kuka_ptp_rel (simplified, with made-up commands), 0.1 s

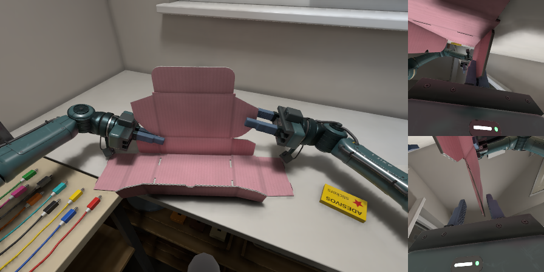R joints 43 45 -48 85 -17 55 -95, 521 -115 145, 15 97 21, -99 14 3, 47. L joints 59 42 -62 71 138 -69 95, 533 123 60, -4 -95 -31, 100 -4 -1, 2. Torso joints 246. Base. Head 0 40. Camera 114 0 423, 77 0 -64, 0 -100 0

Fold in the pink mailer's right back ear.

R: PTP_REL {A1 -0.04, A2 0.12, A3 0.13, A4 -0.48, A5 0.10, A6 0.59, A7 -0.09}
L: GRIP(0.0)
